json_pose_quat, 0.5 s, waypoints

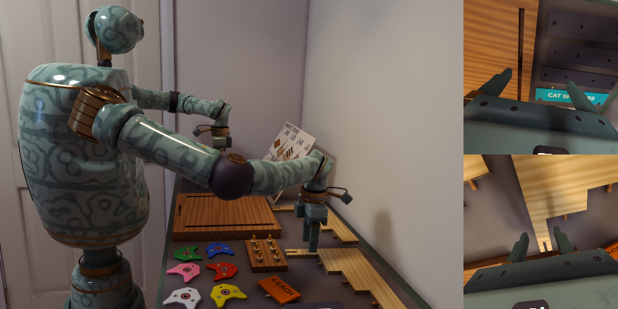R 560 -262 48, 0 0 -100, -18 -98 0, 50. L 414 204 134, 0 0 -100, 23 97 0, 110. Base. Camera 132 -1051 504, 25 94 -24, 97 -25 2
{"right": {"position": [0.560, -0.262, 0.048], "rotation": [0.000, 0.996, -0.092, -0.002], "gripper": 0.050}, "left": {"position": [0.414, 0.204, 0.134], "rotation": [0.002, -0.114, -0.994, -0.001], "gripper": 0.110}, "base": [0.000, 0.000, 0.000]}

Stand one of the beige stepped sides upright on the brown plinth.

{"right": {"position": [0.560, -0.263, 0.021]}}
